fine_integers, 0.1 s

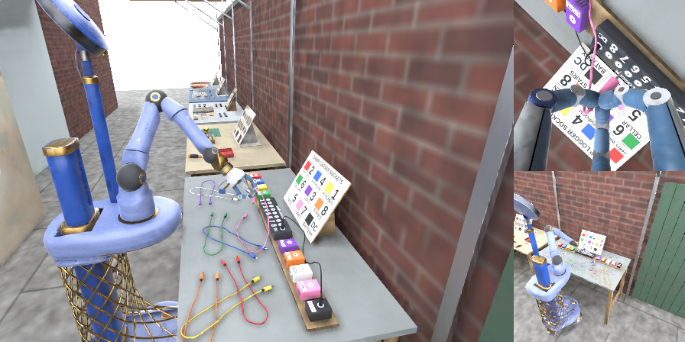R 549 -50 1024, 66 -33 -67, 11 93 -35, 0, tips 0 -7 133, 6 4 130, -6 8 134. Base. Camera 344 -1199 1618, 17 91 -38, 98 -19 -2
54900,-5036,102388,-398,23602,-4814,0,0,-703,13331,626,359,13018,-555,759,13440,0,0,0

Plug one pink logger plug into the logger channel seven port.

60167,-5517,99824,-329,22908,-4714,369,0,711,12230,-780,-453,11797,1221,-689,11528,-11,-19,-2
